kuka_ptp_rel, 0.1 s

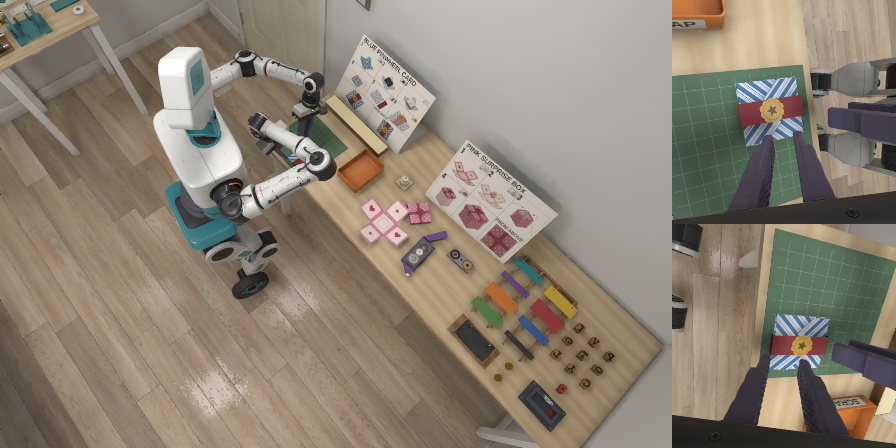R joints 109 11 -99 125 -96 87 14, 347 -16 116, 36 -5 -93, 92 18 34, 34. L joints 82 16 -73 80 100 -102 -12, 432 21 113, -30 -16 -94, -93 -18 32, 24. Torso joints 309. Base. Camera -11 -877 1634, 22 30 -93, 86 -50 4

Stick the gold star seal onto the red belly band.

END
